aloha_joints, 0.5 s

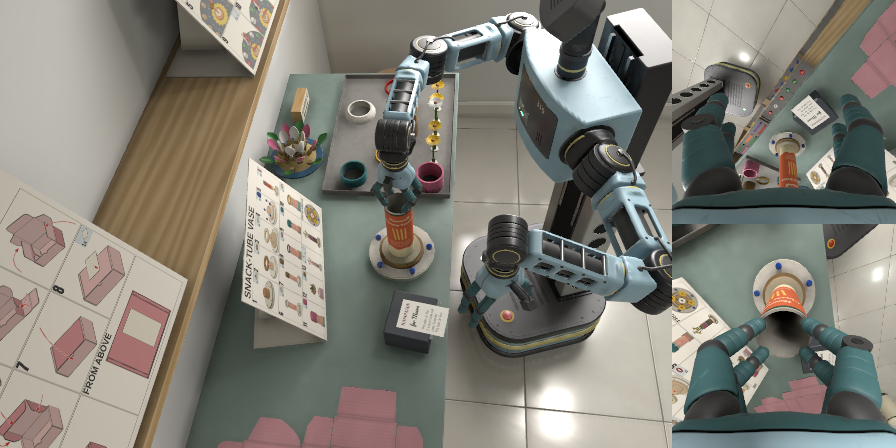R joints 101 -8 -85 56 -83 99 104, 483 95 252, 1 0 -100, -78 62 0, 35, tips 19 -26 131, 19 25 131, -19 26 131, -19 -26 131. L joints 115 88 -88 109 -80 115 39, 368 429 297, 0 0 -100, 96 28 0, 112, tips 19 66 131, 19 -66 131, -19 -66 131, -19 66 131. Torso joints 658. Base. Camera 643 913 1362, 0 -58 -81, -97 20 -14
[2.015, 1.533, -1.539, 1.896, -1.392, 2.014, 0.683, 1.00, 0.019, 0.066, 0.131, 0.019, -0.066, 0.131, -0.019, -0.066, 0.131, -0.019, 0.066, 0.131, 1.767, -0.145, -1.477, 0.982, -1.451, 1.726, 1.819, 0.32, 0.019, -0.026, 0.131, 0.019, 0.025, 0.131, -0.019, 0.026, 0.131, -0.019, -0.026, 0.131, 0.658, 0.000, 0.000, 0.000]

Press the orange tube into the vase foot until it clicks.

[2.013, 1.525, -1.541, 1.886, -1.394, 2.013, 0.680, 1.00, 0.019, 0.066, 0.131, 0.019, -0.066, 0.131, -0.019, -0.066, 0.131, -0.019, 0.066, 0.131, 1.748, -0.146, -1.489, 0.979, -1.457, 1.712, 1.813, 0.34, 0.019, -0.027, 0.131, 0.019, 0.028, 0.131, -0.019, 0.027, 0.131, -0.019, -0.027, 0.131, 0.657, 0.000, 0.000, 0.000]
